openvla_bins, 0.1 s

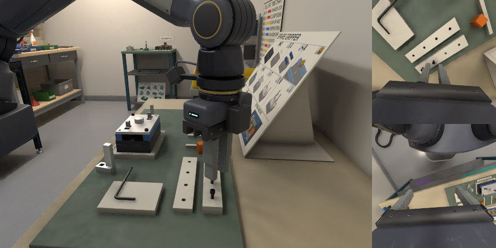R -373 -122 180, 1 93 36, 31 -34 89, 110. L 51 73 394, 1 93 36, 71 -26 66, 20. Base. Camera 266, -1 -93 -36

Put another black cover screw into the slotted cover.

128 128 128 128 128 128 255 128 129 129 128 128 128 47 128 128 128
